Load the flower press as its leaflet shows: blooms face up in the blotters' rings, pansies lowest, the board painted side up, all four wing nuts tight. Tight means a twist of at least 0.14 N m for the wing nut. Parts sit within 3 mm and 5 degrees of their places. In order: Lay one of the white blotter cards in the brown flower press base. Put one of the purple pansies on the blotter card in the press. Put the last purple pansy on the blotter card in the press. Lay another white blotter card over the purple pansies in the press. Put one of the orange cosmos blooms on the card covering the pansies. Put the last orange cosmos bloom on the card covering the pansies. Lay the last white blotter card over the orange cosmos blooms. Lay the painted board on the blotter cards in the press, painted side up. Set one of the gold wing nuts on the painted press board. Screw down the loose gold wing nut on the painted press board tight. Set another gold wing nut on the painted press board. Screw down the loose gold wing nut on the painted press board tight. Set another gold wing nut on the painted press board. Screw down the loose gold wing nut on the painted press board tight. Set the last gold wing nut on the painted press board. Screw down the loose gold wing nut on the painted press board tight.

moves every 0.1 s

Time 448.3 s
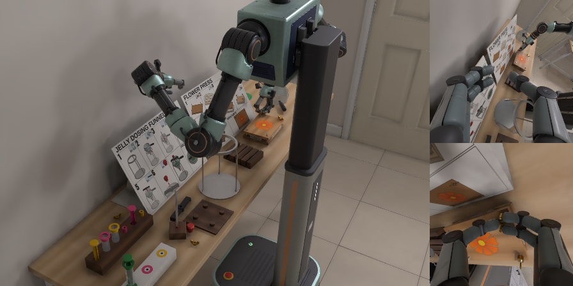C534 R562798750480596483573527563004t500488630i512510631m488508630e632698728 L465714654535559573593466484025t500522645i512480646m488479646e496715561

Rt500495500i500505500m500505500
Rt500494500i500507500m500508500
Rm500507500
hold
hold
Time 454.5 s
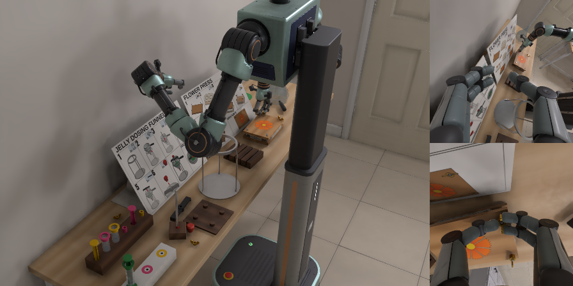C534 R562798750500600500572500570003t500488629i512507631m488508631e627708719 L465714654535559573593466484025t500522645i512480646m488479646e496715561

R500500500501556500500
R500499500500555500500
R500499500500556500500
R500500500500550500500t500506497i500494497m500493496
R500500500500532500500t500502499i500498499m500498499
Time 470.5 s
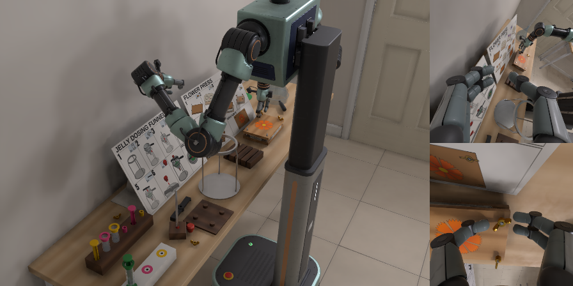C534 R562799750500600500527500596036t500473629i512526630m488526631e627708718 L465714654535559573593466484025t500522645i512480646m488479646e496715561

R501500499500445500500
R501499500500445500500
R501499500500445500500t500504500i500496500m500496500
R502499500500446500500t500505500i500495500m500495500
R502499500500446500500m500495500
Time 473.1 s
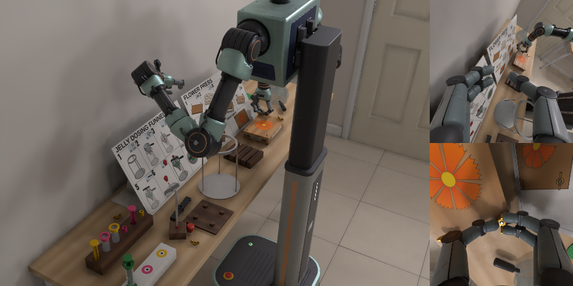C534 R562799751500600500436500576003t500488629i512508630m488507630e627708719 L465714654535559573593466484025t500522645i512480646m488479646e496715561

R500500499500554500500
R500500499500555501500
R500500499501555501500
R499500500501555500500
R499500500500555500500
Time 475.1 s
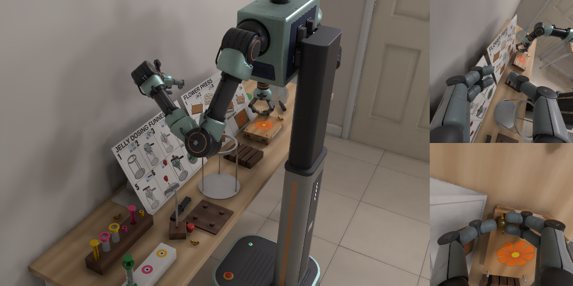C534 R561799751500600500597500478013t500484629i512514631m488513631e626708718 L465714654535559573593466484025t500522645i512480646m488479646e496715561

hold
Rt500500501
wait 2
R501499499500477500500t500492500i500508500m500508500
R501499499500453500500t500489501i500511500m500511500
R501499499500443500500
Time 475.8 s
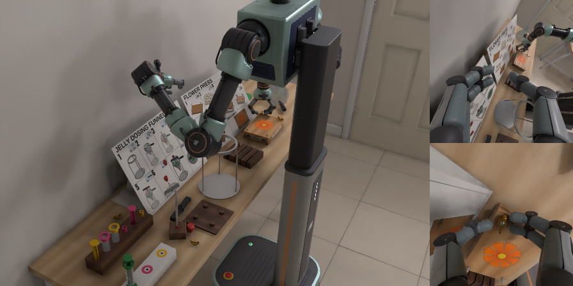C534 R561799751500600500598500521029t500476630i512522631m488522631e626708718 L465714654535559573593466484025t500522645i512480646m488479646e496715561

R501499499500442500500
R501499499500443500500t500498500
R501499499500443500500t500499499
R501499499500442500500t500500499
R501499499500441500500
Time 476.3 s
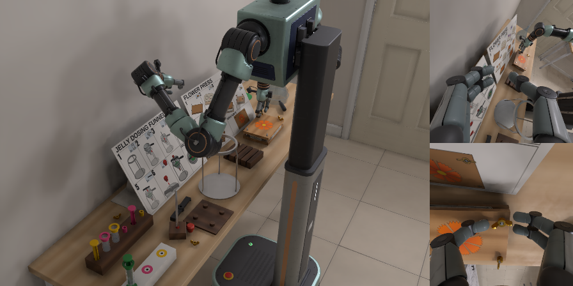C534 R562799750500600500530500595036t500473630i512526631m488526631e627708718 L465714654535559573593466484025t500522645i512480646m488479646e496715561

R502500499500443500500
R502500500500443500500
R501499500499443500500
R501499500499443500500
R501499500500442501500
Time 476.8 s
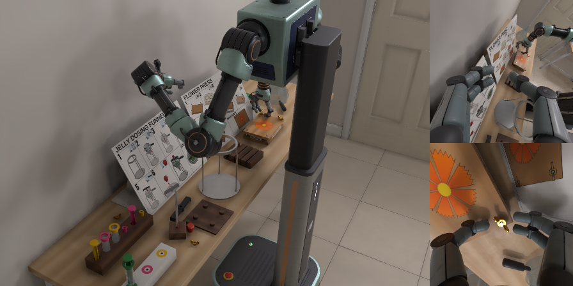C534 R562799751500600500432500574036t500473629i512526631m488526631e627708718 L465714654535559573593466484025t500522645i512480646m488479646e496715561

R501499500500443501500
R501499500500443500500
R501499500500442500500
R500499500500442500500
R500499500500443500500
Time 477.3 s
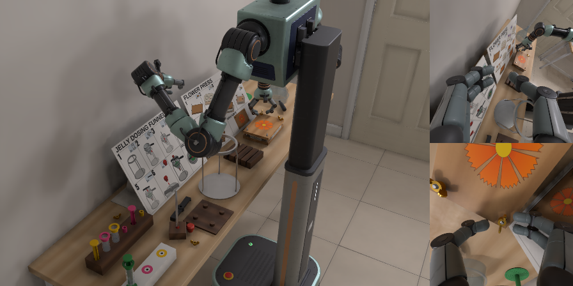C534 R562799751500600500402500479036t500473629i512526631m488526631e627708719 L465714654535559573593466484025t500522645i512480646m488479646e496715561

R500500500500442500500
R501500499500442500500
R501499499500442500500
R500499499500441500500
R500499500500442500500
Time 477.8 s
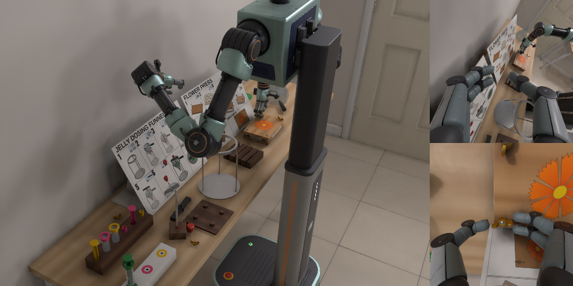C534 R562799751500600500471500404036t500473629i512526631m488526631e627708719 L465714654535559573593466484025t500522645i512480646m488479646e496715561

R500499500500443500500t500505500i500496500m500495500
R501499499500442500500i500495500
R500499499500442500500t500509500i500491500m500491500
R501500499500443500500t500509500i500495500m500499500
R501499500500445500500t500502500i500495500m500501499
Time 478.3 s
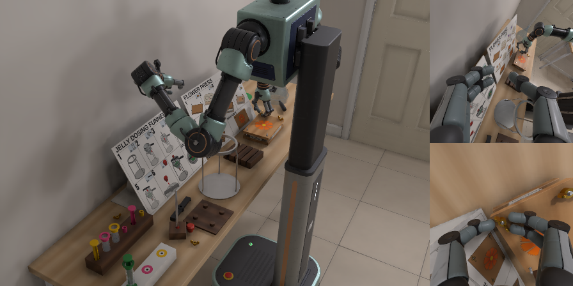C534 R562799751501600500568500427020t500483630i512518631m488520631e626708718 L465714654535559573593466484025t500522645i512480646m488479646e496715561

R501499500500466501500t500501500i500495500
R500499499500487501500t500501500i500495500
Rt500503500i500495500
Rt500503500i500495500
Rt500504500i500495500
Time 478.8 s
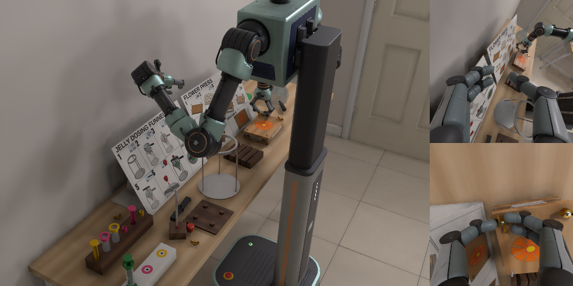C534 R562799751500600500582500442015t500485630i512511631m488522630e627708718 L465714654535559573593466484025t500522645i512480646m488479646e496715561

Ri500495500
Rt500503500i500495500
Rt500503500i500499500
Rt500503499
Rt500500498i500497498m500498499
R501500500t500503497i500494497m500495499
R501500500500504500500
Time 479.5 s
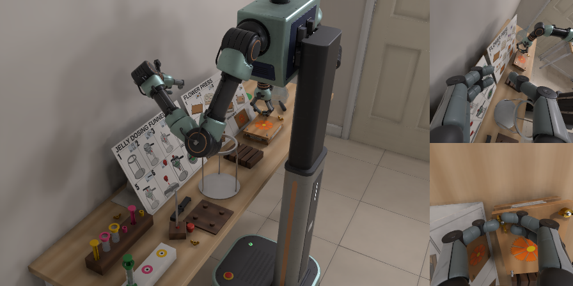C534 R562799751500600500582500442009t500488629i512507631m488520630e627708719 L465714654535559573593466484025t500522645i512480646m488479646e496715561

R501499499500523500500t500502498i500496498m500498499
R501499499500544500500t500501499i500497499
R501499499500555500500
R501500499500558500500m500499500
R500500499500558500500
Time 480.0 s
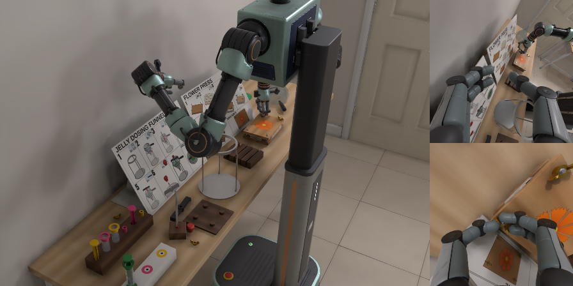C534 R562799751500600500521500402006t500489628i512505630m488519629e627708719 L465714654535559573593466484025t500522645i512480646m488479646e496715561

R500499499500558500500
R500500499500558500500
R500500499500558500500t500502500
R500500499500558500500i500499500
R500500500500558500500
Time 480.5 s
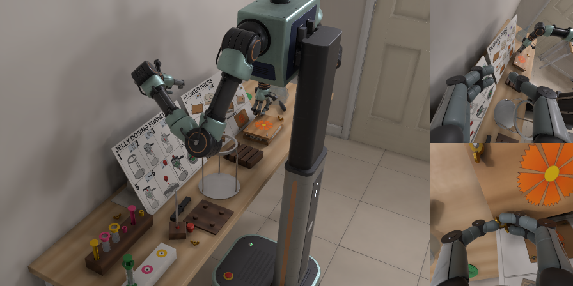C534 R562799751500600500433500426006t500488628i512505630m488519630e627708719 L465714654535559573593466484025t500522645i512480646m488479646e496715561

R500500500500558500500
R500500500500558500500
R499500500500558500500
R499500500500558500500
R500500501500558500500
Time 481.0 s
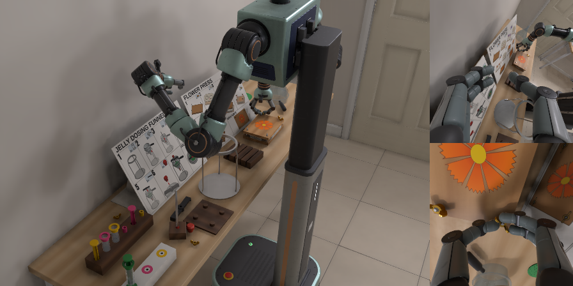C534 R562799750500600500405500531006t500489628i512505630m488519630e627708718 L465714654535559573593466484025t500522645i512480646m488479646e496715561

R500500501501558500500
R500500501501557500500
R500500501500557500500
R500500501500558500500
R501500501500559500500
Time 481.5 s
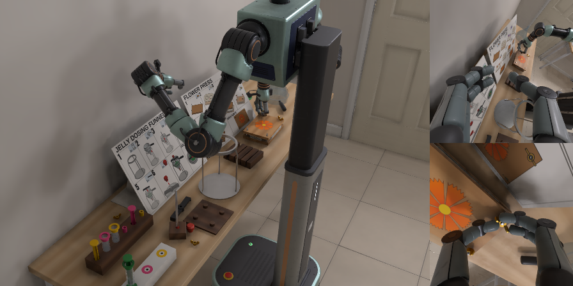C534 R562799750500600500470500595006t500488628i512505630m488519630e627708718 L465714654535559573593466484025t500522645i512480646m488479646e496715561

R501501501500558500500
R501501500500557500500
R501500500501559500500
R501500500500559500500
R501501500500558500500
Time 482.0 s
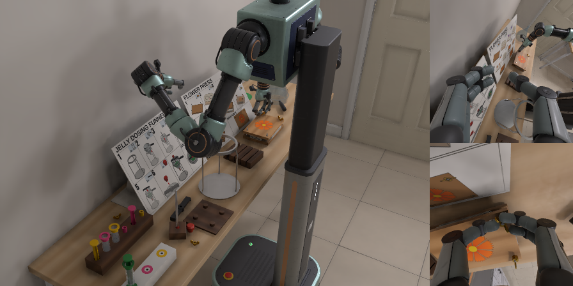C534 R561799750500600500575500566006t500489628i512505630m488519630e627708718 L465714654535559573593466484025t500522645i512480646m488479646e496715561

R501501500500558500500
R502500500500558500500
R502500500500553500500
R501500499500535500500t500501500m500499500
R501500499t500499500i500501500m500501500
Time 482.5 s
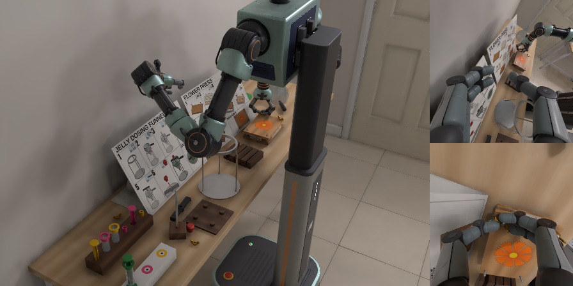C534 R561799751500600500598500480006t500489628i512505630m488519630e627708718 L465714654535559573593466484025t500522645i512480646m488479646e496715561

R501500499500502500500t500498500i500502500m500502500
Rt500498500i500503500m500502500
Rt500498500
Rm500499500
Rm500497500
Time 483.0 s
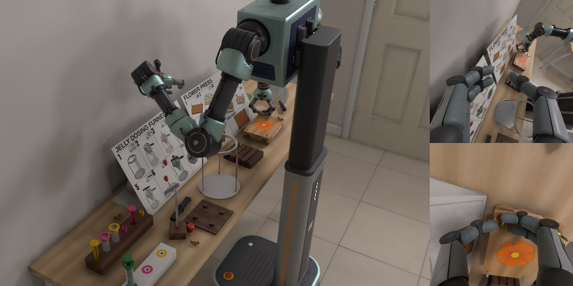C534 R562799751500600500597500478011t500486628i512507630m488521630e627708718 L465714654535559573593466484025t500522645i512480646m488479646e496715561

Rm500495500
Rm500494500
Rm500494499
R500499499500496500500t500497500i500503500m500497499
R500499499500477500500t500488502i500515500m500508499
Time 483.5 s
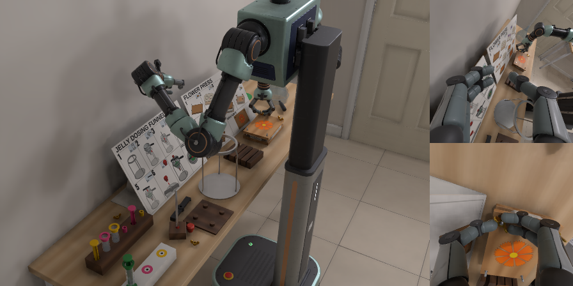C534 R562799751500600500598500480010t500485628i512508630m488517631e627708718 L465714654535559573593466484025t500522645i512480646m488479646e496715561

R499500499500456500500t500488502i500515500m500510499
R500500499500445500500i500514500m500509500
R501499499500442500500t500496501m500504501
R502499499500442500500
R502499499500442500500t500499500
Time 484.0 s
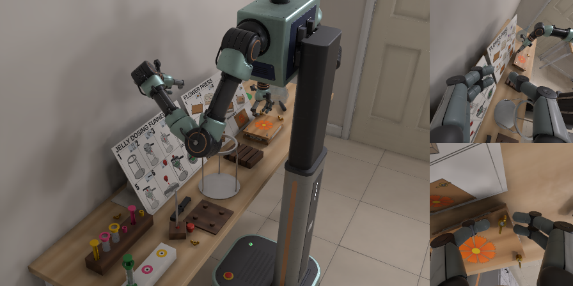C534 R561799750500600500574500567035t500473630i512525630m488526631e626708718 L465714654535559573593466484025t500522645i512480646m488479646e496715561

R502500499500442500500t500500499
R501499500500441500500
R501499500500443500500
R501499499500443500500
R501499499500442500500
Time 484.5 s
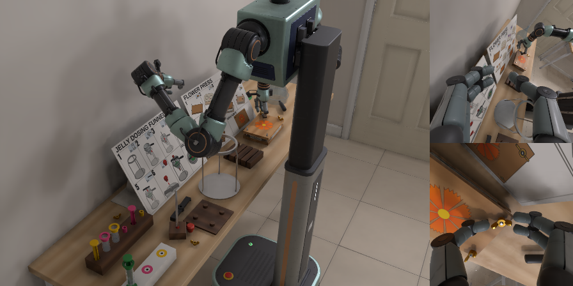C534 R562799750500600500468500595036t500473630i512525630m488526631e627708718 L465714654535559573593466484025t500522645i512480646m488479646e496715561

R501499499500443500500t500504500i500496500m500496500
R501499500500442500500t500505500m500495500
R501500500500442500500i500496501m500495500
R501500500500443500500t500503500i500496501m500495500
R501499500499443500500t500506500i500495500m500495500
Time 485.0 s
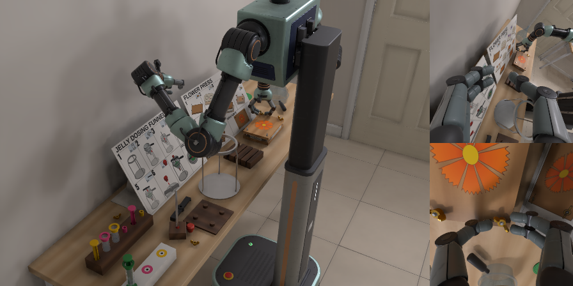C534 R562799751500600500404500529026t500478630i512521631m488521631e627708718 L465714654535559573593466484025t500522645i512480646m488479646e496715561

R501499500499443500500t500502500i500495500m500495500
R501499500500445500500t500502500i500495500m500495500
R501499500500465500500t500502500i500495500m500495500
Rt500503500i500495500m500495500
R500499499500498500500t500504500i500495500m500495500
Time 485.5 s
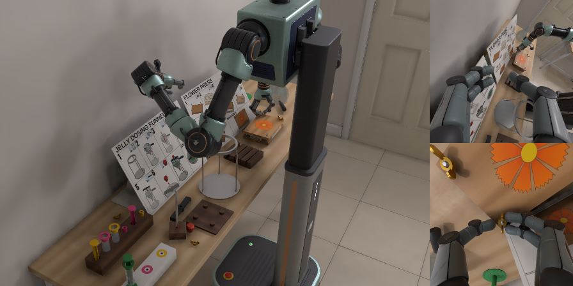C534 R562799751500600500409500459013t500483630i512513631m488513631e627708719 L465714654535559573593466484025t500522645i512480646m488479646e496715561

Rt500504500i500495500m500495500
Rt500504500i500495500m500495500
Rt500504500i500495500m500495500
Rt500505500i500499500m500495500
R501500500t500504497i500496498m500497498
Rt500508494i500492495m500493495
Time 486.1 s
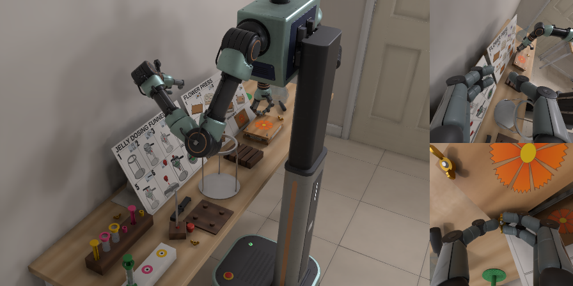C534 R562799751500600500409500459004t500487630i512509631m488508632e627708719 L465714654535559573593466484025t500522645i512480646m488479646e496715561

R501500500500504501500t500512490i500489492m500490492
R501500499500521500500t500511492m500490493
R501499499500541500500t500512492i500488493m500489493
R501499499500551500500
R501499499500552500500
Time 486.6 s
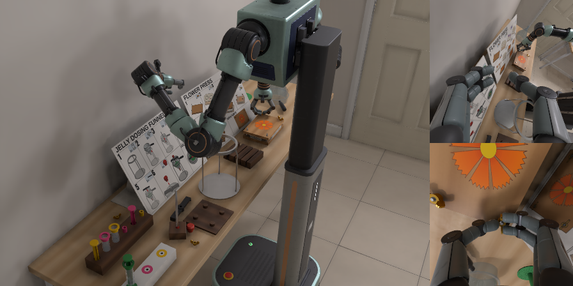C534 R562799751500600499401500516003t500488629i512508630m488508630e627708719 L465714654535559573593466484025t500522645i512480646m488479646e496715561

R501499499501553500500
R500499499501554500500
R500499499500554501500
R500499499500552501500
R500499499500553500500
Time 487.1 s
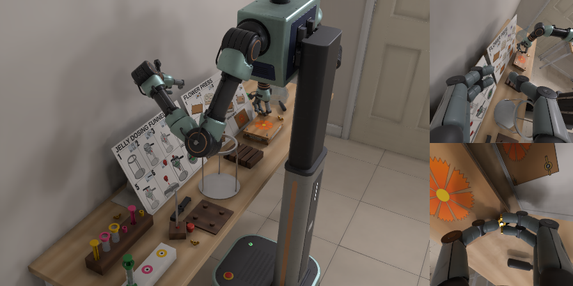C534 R562799750500600500457500590003t500488629i512508631m488508630e627708718 L465714654535559573593466484025t500522645i512480646m488479646e496715561

R500499499501553500500
R500499499501553500500
R500499499500554500500
R500499500500553500500
R500499500501552500500
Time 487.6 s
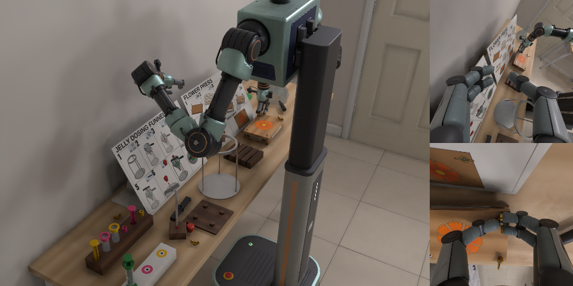C534 R562799750500600500550500587003t500488629i512508631m488508631e627708718 L465714654535559573593466484025t500522645i512480646m488479646e496715561

R500499500501553500500
R500499500500551500500
R500500500500545500500
R500500500501535500500i500491495m500486492
R500500500501527500500
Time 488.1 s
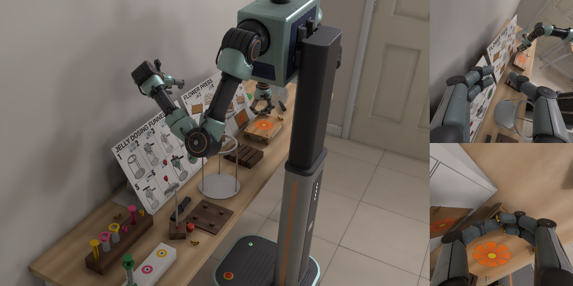C534 R562799751500600500596500527003t500488629i512505630m488511631e627708718 L465714654534559573593466484025t500522645i512480646m488479646e496715561

R500500499500520500500t500512493i500494496m500483491
R500500499500511500500
Rm500483491
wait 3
Ri500496497m500483489
hold
hold
Rt500507496i500498499m500490495
Rt500499500i500499500m500499500
Rt500498500i500502500m500501500
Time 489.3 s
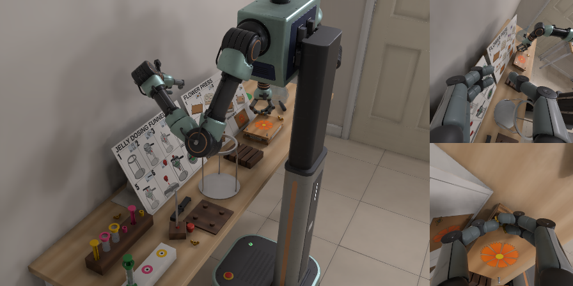C534 R562799751500600500599500514004t500488629i512503629m488513632e627708718 L465714654535559573593466484025t500522645i512480646m488479646e496715561

Rt500497500i500503500m500502500
Rt500496500i500505500m500503500
Rt500493500i500512500m500506499
Rt500496500i500511501
hold
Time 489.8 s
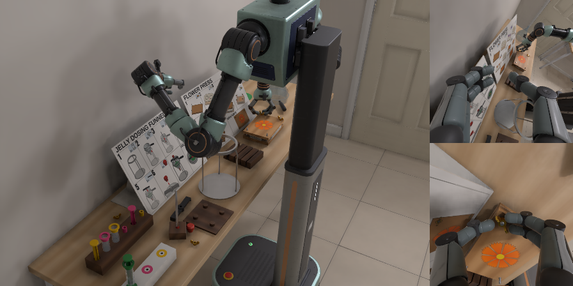C534 R561799751500600500599500513018t500481629i512513629m488519631e626708718 L465714654535559573593466484025t500522645i512480646m488479646e496715561

Ri500504501m500499499
hold
Rt500501500
hold
Rm500499500
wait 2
Lt500503501i500497501m500497501
Lt500516504i500484504m500485504
Lt500535504i500465504m500466504
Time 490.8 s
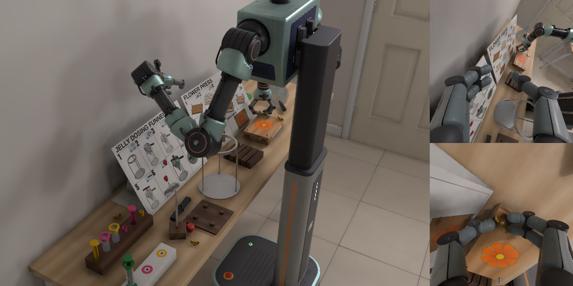C534 R562799751500600500599500513019t500482629i512517630m488518631e626708718 L465714654535559573593466484043t500531648i512471649m488470649e496715561

Lt500543501i500459501m500459501
Lt500538496i500463496m500462496
Lt500521495i500477495
Lt500510497i500488497
hold
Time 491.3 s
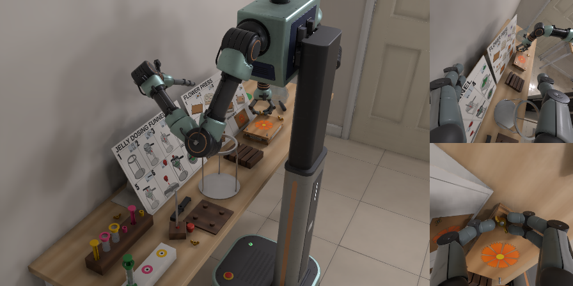C534 R562799751500600500599500513019t500482629i512517630m488518631e626708718 L465714654535559573593466484126t500574646i512427647m488427647e496715561

hold
Lm500499500
R501495500 L495501492497497497500t500491500i500509500m500508500
R501487500 L484505478491491492500t500488500i500512500m500512500
R500480499 L473509465485485487500t500489500i500511500m500511500
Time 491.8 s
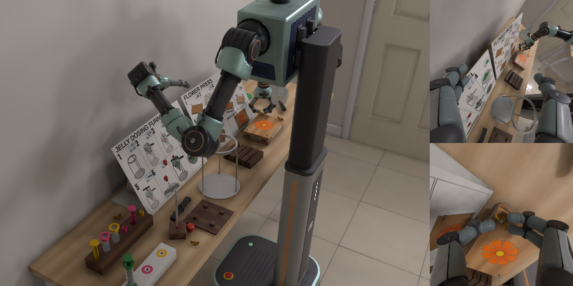C534 R562796751500600500599500513019t500482629i512517630m488518631e628707719 L461716648533563570591458495112t500565646i512436647m488436647e493711556

R500478498 L466511456482480483500t500492499i500510499m500511499
R501483498 L464511452481476481500t500493500i500511500m500511500
R501491499 L464511451481474481500t500494500i500511500m500511500
L465510453482473481500t500494500i500512500m500512500
L465509453483472482500t500493500i500511497m500512496
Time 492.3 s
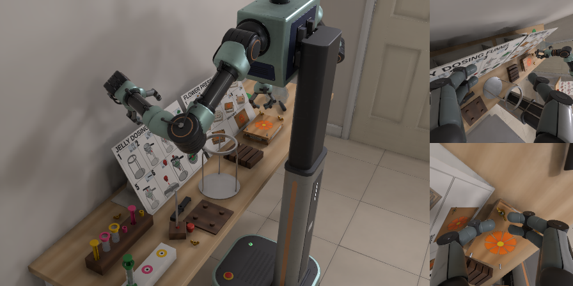C534 R562791750500600500599500513019t500482629i512517630m488518631e630703723 L443722626528574561565438544088t500556646i512450647m488451647e485691537

L466509453484471483500t500493499i500511492m500512491
L466510452484470484500t500492500i500513486m500513485
L467512453485470486500t500491497i500512487m500511488
L467515453486469487500t500491494i500511492m500510493
L470521455487468488500t500491490i500510497m500510498
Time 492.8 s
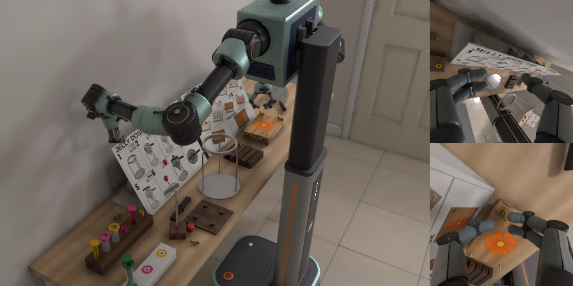C534 R561791750500600500599500513019t500482629i512517630m488518631e630703723 L422730598518583552505446584053t500542642i512471631m488472631e482678530

L472527456487468489500t500488486i500510499m500511499
L476535460487470492500t500489489i500511499m500511499
L481543465487473494500t500491494i500506500m500506500
L487551472488476495500t500494499i500505500m500504500
L492557480489480497500t500495500
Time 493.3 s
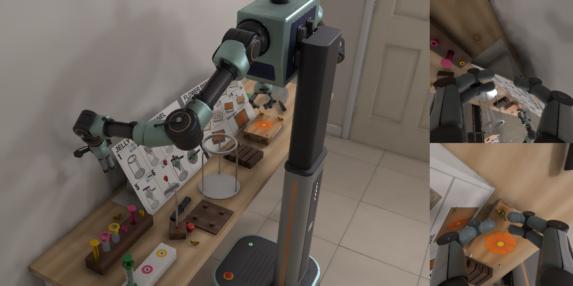C534 R561791750500600500599500513019t500482629i512517630m488518631e630703723 L411752579507591540455467583027t500527630i512483631m488483631e483686534

L497560488490485500500t500494500
L502562495490490503500t500493500
L506563500489495505500t500494500
L509562503489499507500t500495500
L510558505490502508500t500499499i500502499m500502499
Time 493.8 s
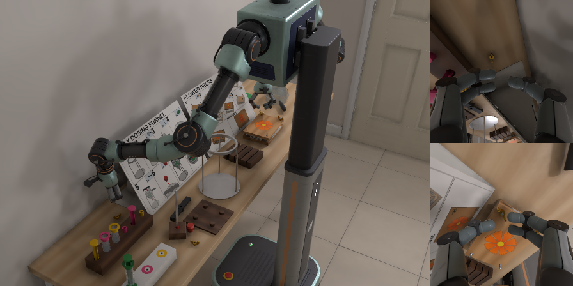C534 R561791750500600500599500513019t500482629i512517630m488518631e630703723 L412785577497597524446479582017t500519630i512484631m488484631e488703547

L511552504491504509500t500498500i500500499m500501500
L509536503493504507500i500499500m500499500
L505515501i500499500m500499500
hold
hold
hold
